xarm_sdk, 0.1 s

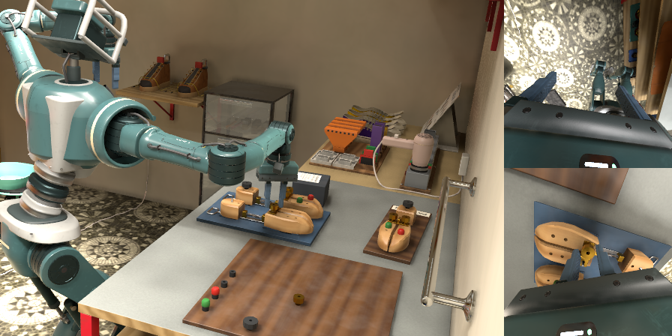R 412 -434 92, -1 0 -100, -83 56 1, 29. L 301 288 316, 0 0 -100, 0 -100 0, 110. Base. Camera -756 -1481 728, 68 66 -32, 72 -69 7
right.set_servo_cartesian([412.5, -433.7, 92.1, 179.6, -0.4, -123.9])
right.set_gripper_position(227)
left.set_servo_cartesian([300.8, 288.5, 316.2, -180.0, 0.0, 0.0])
left.set_gripper_position(850)
base.move(0.0, 0.0, 0.0)

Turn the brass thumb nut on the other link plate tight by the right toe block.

right.set_servo_cartesian([412.6, -433.7, 92.1, 179.3, 0.0, -93.9])
right.set_gripper_position(296)
